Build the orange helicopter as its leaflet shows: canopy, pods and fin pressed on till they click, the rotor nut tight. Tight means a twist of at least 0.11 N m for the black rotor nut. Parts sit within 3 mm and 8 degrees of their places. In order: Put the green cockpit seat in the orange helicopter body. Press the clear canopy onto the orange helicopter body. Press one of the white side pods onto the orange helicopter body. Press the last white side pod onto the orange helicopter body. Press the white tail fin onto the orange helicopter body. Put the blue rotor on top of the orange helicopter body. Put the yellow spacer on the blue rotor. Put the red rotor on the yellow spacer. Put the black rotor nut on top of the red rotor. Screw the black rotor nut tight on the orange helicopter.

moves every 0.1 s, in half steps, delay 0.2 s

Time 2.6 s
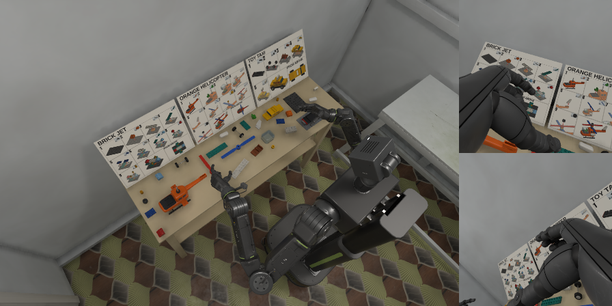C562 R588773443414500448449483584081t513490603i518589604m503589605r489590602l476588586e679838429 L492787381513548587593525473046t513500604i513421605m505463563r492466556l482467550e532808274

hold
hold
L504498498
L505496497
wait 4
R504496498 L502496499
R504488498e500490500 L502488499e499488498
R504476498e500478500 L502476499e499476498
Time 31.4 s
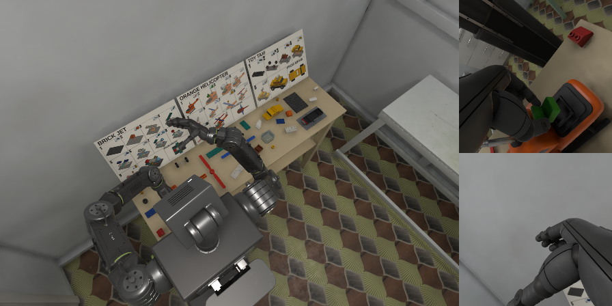C562 R452719383411500454455483587081t513490603i518589604m503589605r489590602l476588586e541785364 L431831362509597522443486581010t512476604i512444606m505462552r491464547l482465543e390747315

L499500498499502498500
L497504499497502493500
L496506500494504487500
L494508501493504486500
L496510500494506487500
L496510497
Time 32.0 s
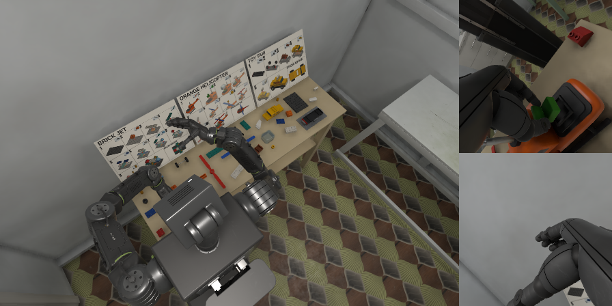C562 R452719383411500454455483587081t513490603i518589604m503589605r489590602l476588586e541785364 L430831363513597520444490582010t512476604i512444606m505462552r491464547l482465543e391748316

L497508499
L499508498
L501506497
L505504496
L505502496501500493500
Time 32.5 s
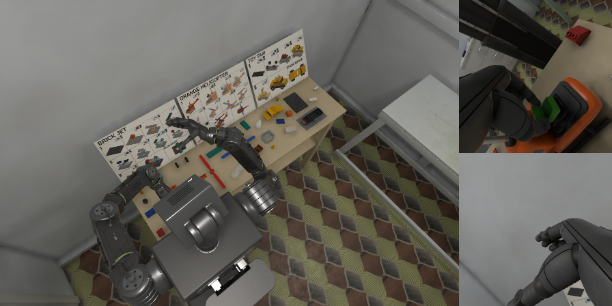C562 R452719383411500454455483587081t513490603i518589604m503589605r489590602l476588586e541785364 L430833363517597517446495584010t512476604i512444606m505462552r491464547l482465543e393751316

L501504497500500480500
L492506497498500468500
L488508494494500459500e526522508
L486508498495500461500e536504525
L489508501e533494528
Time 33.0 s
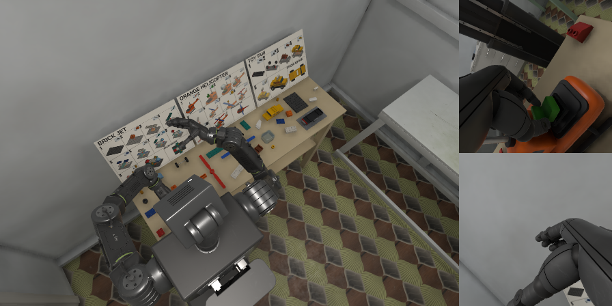C562 R452719383411500454455483587081t513490603i518589604m503589605r489590602l476588586e541785364 L430834363527595517445501584010t512476604i512445606m505462552r491464547l482465543e394754315

L493506503e525494521
Lt501487497i503516495
hold
hold
hold
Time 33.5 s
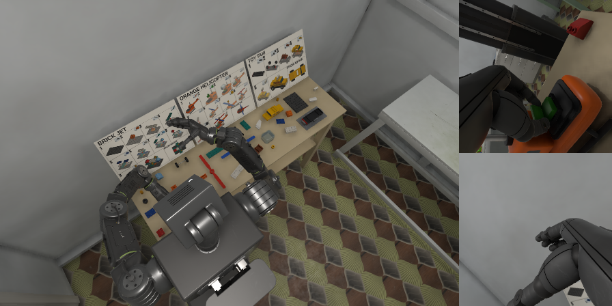C562 R452719383411500454455483587081t513490603i518589604m503589605r489590602l476588586e541785364 L429836363541590515446511584010t512475604i513444606m505462552r491464547l482465543e399754319

hold
L501494497500500504500
L503486496498500510500
L507480497497498521500e479474499
L512476497498498532500
L514478496498498534500
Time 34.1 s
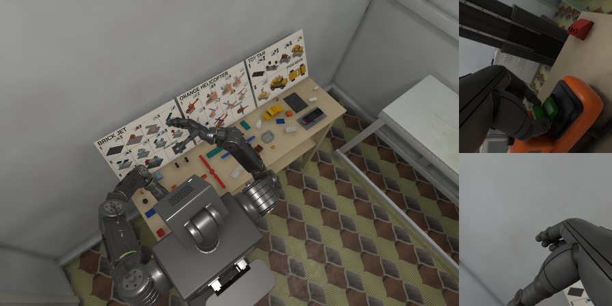C562 R452719383411500454455483587081t513490603i518589604m503589605r489590602l476588586e541785364 L429835363538591514446510584010t512476604i513445606m505462552r491464547l482465543e398753319

L511482495499498531500
L506490495499498521500
L503494496
L501496497500500504500
L501498497
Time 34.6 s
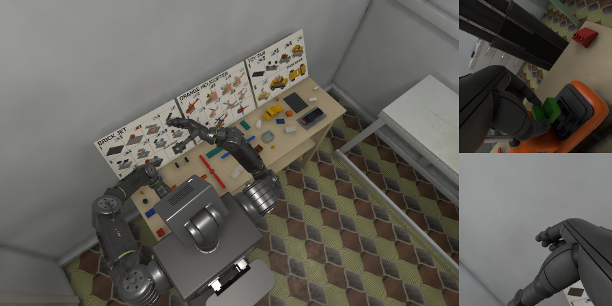C562 R452719383411500454455483587081t513490603i518589604m503589605r489590602l476588586e541785364 L430832363520597514444500583010t512476604i513445606m505462552r491464547l482465543e395746320

hold
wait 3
L499500498501500502500
L499502498500502504500
L501504497
L501506497501502506500t503486496
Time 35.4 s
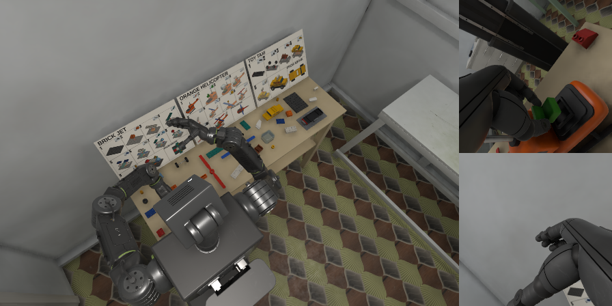C562 R452719383411500454455483587081t513490603i518589604m503589605r489590602l476588586e541785364 L430832363519597514444499583010t512476604i513445606m505462552r491464547l482465543e395745320

L501506497
L501506497
L501508497
L501508497
L503506496
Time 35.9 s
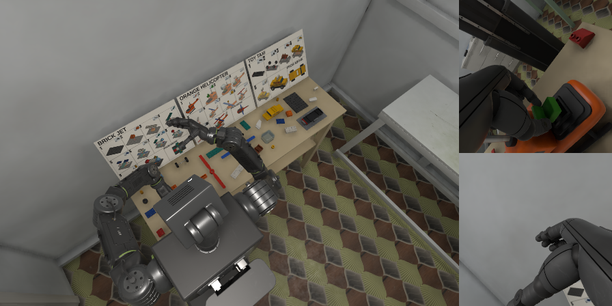C562 R452719383411500454455483587081t513490603i518589604m503589605r489590602l476588586e541785364 L430833363516598514445497583010t513476604i513445606m505462552r491464547l482465543e396746321

L505504496501500497500
L500506496500500487500
L495508498496500473500
L489510496494500463500e524544495
L488512494494500459500e540528514
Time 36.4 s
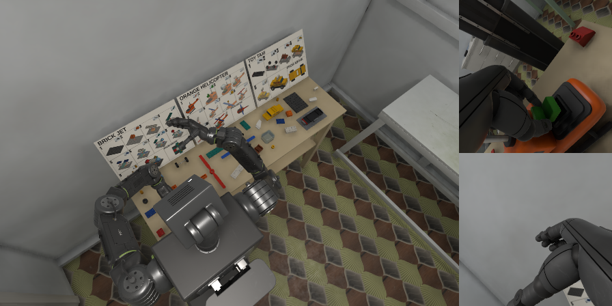C562 R452719383411500454455483587081t513490603i518589604m503589605r489590602l476588586e541785364 L431834363517598514445498583011t513477604i513446605m505462552r491464547l482465543e397747321

L490512498496500469500e543514521
L501498497501500502500e500502500
hold
hold
hold
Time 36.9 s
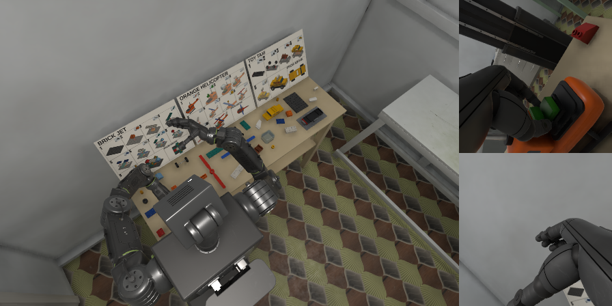C562 R452719383411500454455483587081t513490603i518589604m503589605r489590602l476588586e541785364 L430835362536593510446513583011t513478604i513446605m505462552r491464547l482465543e401751322

Lt501484495i502513496
hold
hold
L501494497502500504500
L503488496502500510500
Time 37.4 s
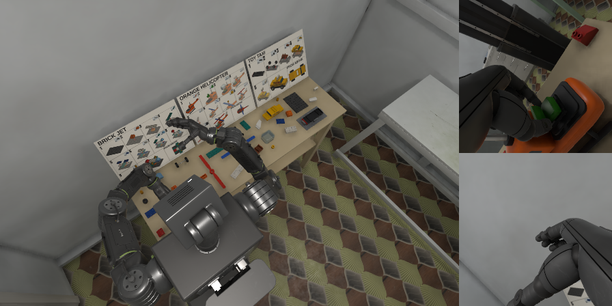C562 R452719383411500454455483587081t513490603i518589604m503589605r489590602l476588586e541784364 L430834362531595511445508583011t513477604i514446605m505462552r491464547l482465543e399751320

L505484496508498521500
L511484495511498532500e475460499
L511486495513498536500e479462501
L513488494512498534500e486470502
L507492497509498524500
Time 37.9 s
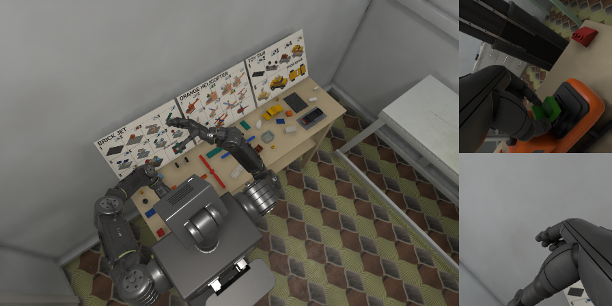C562 R452719383411500454455483587081t513490603i518589604m503589605r489590602l476588586e541784364 L431833362522597513445501583011t513477604i514445605m505462552r491464547l482465543e396747320

hold
hold
L501498497
hold
hold
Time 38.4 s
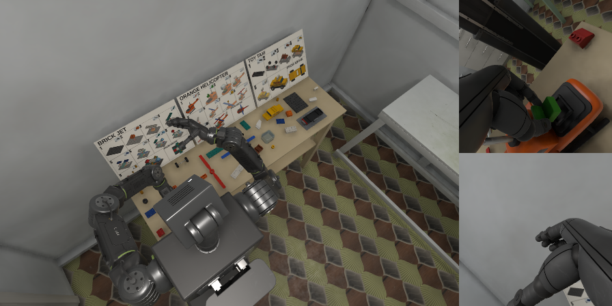C562 R452719383411500454455483587081t513490603i518589604m503589605r489590602l476588586e541785364 L432832362506598519445488582010t513477604i514445605m505462552r491464547l482465543e394742320

hold
L498500496501500497500
L496502495501500493500
L495502494502500490500
L495504494503500488500
L496504495
L497506495
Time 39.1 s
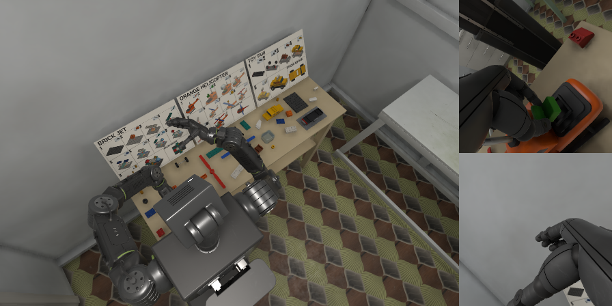C562 R452719383411500454455483587081t513490603i518589604m503589605r489590602l476588586e541785364 L431832362509598519444489582010t513477604i514445605m505462552r491464547l482465543e393743319

L498506496
L501506497
L504506498
L507504497
L503502496499500489500
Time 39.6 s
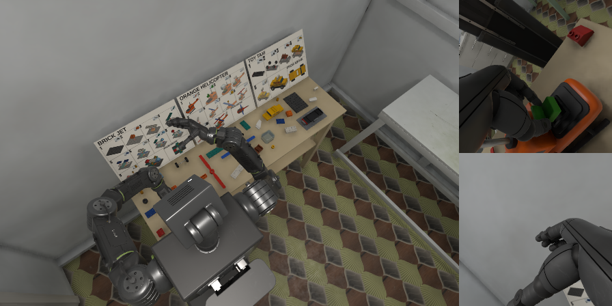C562 R452719383411500454455483587081t513490603i518589604m503589605r489590602l476588586e541785364 L431833362513597520444490582010t513477604i514445605m505462552r491464547l482465543e392745318

L496502497498500477500
L490504498496500464500
L486506498496500458500
L488508497496500464500
L490510498t502486496i501515495
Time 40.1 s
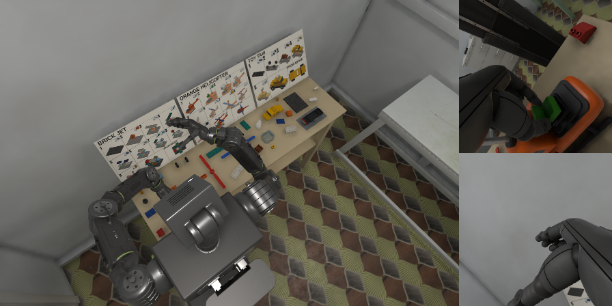C562 R452719383411500454455483587081t513490603i518589604m503589605r489590602l476588586e541785364 L431834362521596519443496582010t513477604i514445605m505462552r491464547l482465543e392748317

hold
hold
hold
hold
hold
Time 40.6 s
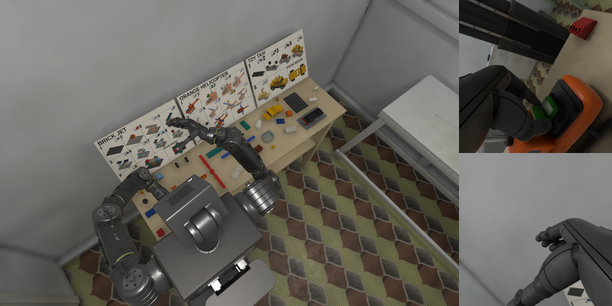C562 R452719383411500454455483587081t513490603i518589604m503589605r489590602l476588586e541785364 L430835362536592517443507582010t513477604i513445605m505462552r491464547l482465543e394754315

L501502497
hold
L501504497
L499504498
hold
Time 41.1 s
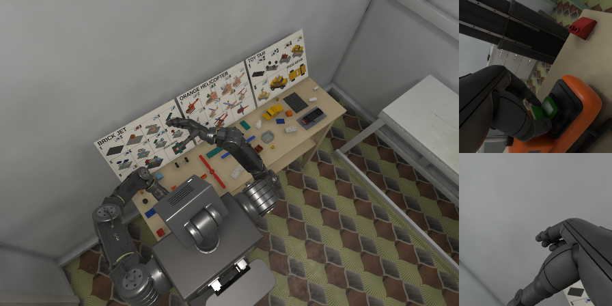C562 R452719383411500454455483587081t513490603i518589604m503589605r489590602l476588586e541785364 L430835362536592517443507582010t513477604i513445605m505462552r491464547l482465543e395754315

L499504498
hold
hold
L499498498
hold
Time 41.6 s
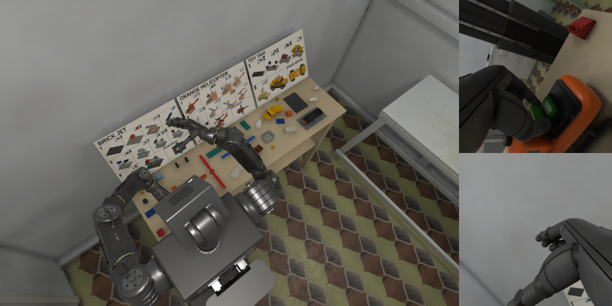C562 R452719383411500454455483587081t513490603i518589604m503589605r489590602l476588586e541785364 L430836362536592518443507582010t513476604i512445605m505462552r491464547l482465543e395754315

hold
L501500497
hold
L501498497
hold
